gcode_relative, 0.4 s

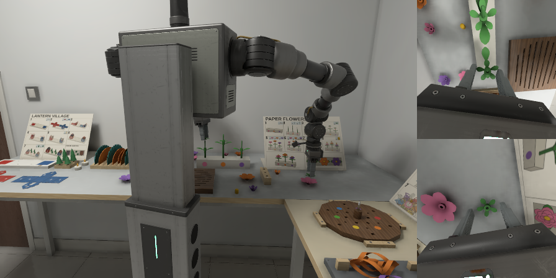R 488 -481 25, 0 0 -100, 99 13 0, 58. L 468 67 168, -1 -13 -99, -100 4 0, 44. Base. Camera -741 -369 474, 92 32 -24, 32 -95 -1

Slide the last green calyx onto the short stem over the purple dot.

T1 G91 G1 X0.3 Y0.0 Z-7.3 A0.1 B0.1 C0.0 S58.4
T2 G91 G1 X0.2 Y0.2 Z-28.3 A0.0 B0.0 C0.0 S40.2
